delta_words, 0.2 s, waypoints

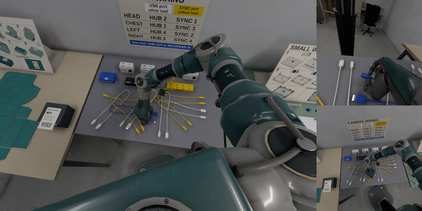R -45 710 236, 30 93 -19, -52 0 -85, 2, tips 18 34 106, 19 58 108, 7 45 63, -10 43 56, -22 42 51. Base. Head -18 65. Camera 741, 0 91 41, 100 0 0

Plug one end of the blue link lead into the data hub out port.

R left 5 up 6 away 8 tipaway 4 tipleft 8 close 2t501507497i501491495m500500500r500501500l500500500 B500500500
